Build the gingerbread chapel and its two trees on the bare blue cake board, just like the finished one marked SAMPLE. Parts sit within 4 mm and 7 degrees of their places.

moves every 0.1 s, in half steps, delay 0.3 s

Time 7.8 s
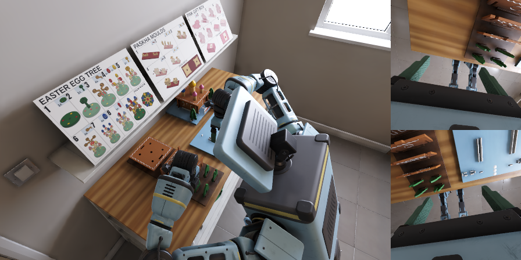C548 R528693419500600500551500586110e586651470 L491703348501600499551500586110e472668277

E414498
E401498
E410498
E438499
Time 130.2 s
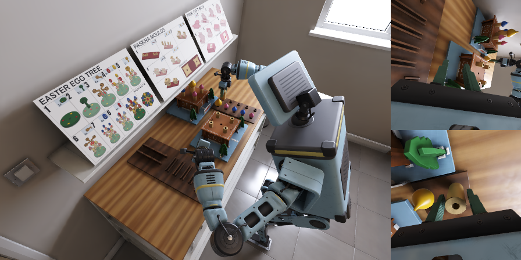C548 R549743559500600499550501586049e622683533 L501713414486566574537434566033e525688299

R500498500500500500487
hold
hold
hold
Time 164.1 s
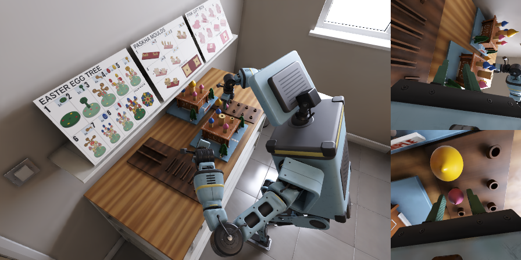C548 R553749533501600499551501586048e630685536 L501713413486566574537434566033e525689299

R500500500
R500500500500498500482
hold
R500500500
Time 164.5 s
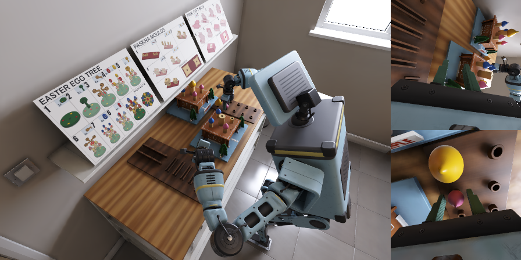C548 R553750533501600499551501586048e630684536 L501713413486566574537434566033e525689299

hold
R500490500
R500466500499502499496
R501438493
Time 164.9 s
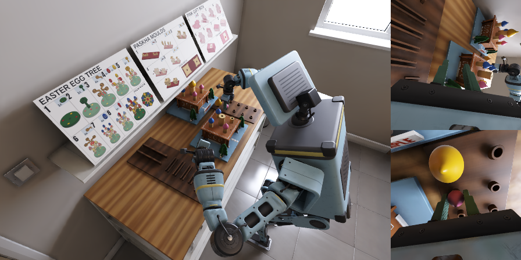C548 R553750533501600499550501587033e630684536 L501713413486566574537434566033e525689299

R500418479500500500500
R501414460
R501420439
R500436422
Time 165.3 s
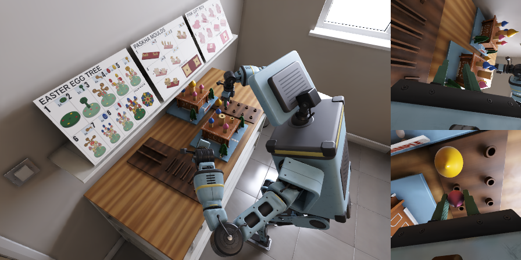C548 R553741532501600499550501586033e630682536 L501713414486566574537434566033e525689299

R498448412
R501460406e480472487
R502466402e477470484
R501472401e471474482
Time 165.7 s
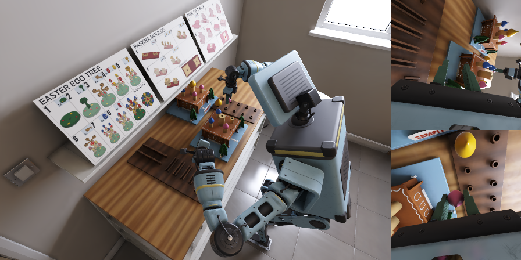C548 R553725518501600499550500586033e629675534 L501713414486566574537434566033e525689299

R501476401e465480479
R501478401500500500500e465476476
R501482404
R500486416
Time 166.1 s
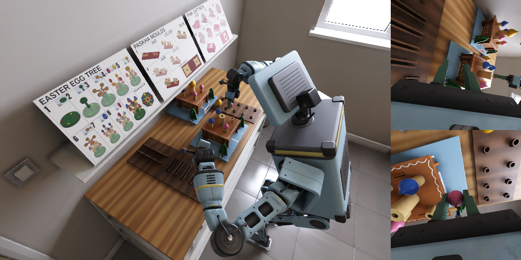C548 R553718497501600499550500586033e624669531 L501713413486566574537434566033e525689299

R500498441
R501504463
hold
R500500497
